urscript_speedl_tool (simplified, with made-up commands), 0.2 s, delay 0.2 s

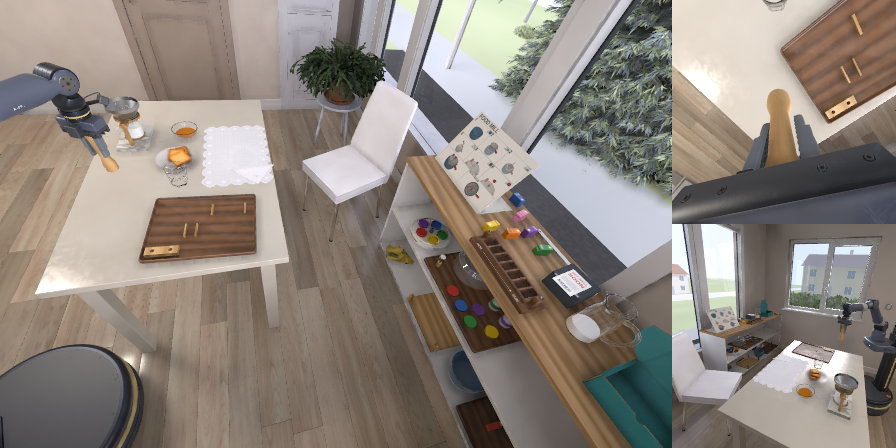R -679 626 787, 0 100 1, 99 0 -14, 28. Base. Camera 942, 8 74 66, 99 -11 0

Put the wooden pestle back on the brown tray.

speedl(in_tool([0.001, 0.000, 0.001, 0.00, 0.00, 0.00]), a=5)
rq_move(218)
set_base([0.194, -0.189, -0.07])
